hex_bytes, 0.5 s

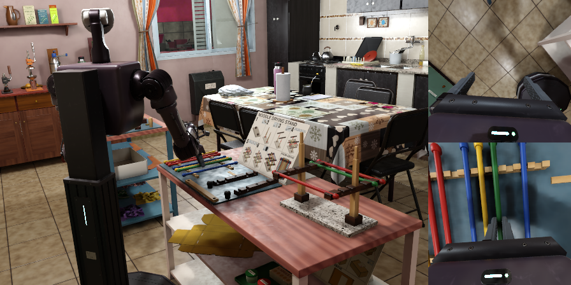R -100 692 2023, 28 95 15, 48 0 -88, 11. L -765 660 2096, -4 99 15, 93 9 -35, 110. Base. Camera 725, -1 27 96, 100 5 0

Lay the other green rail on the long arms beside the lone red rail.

9C8A9A52483280F9E2FFF800800800800800800000800800800
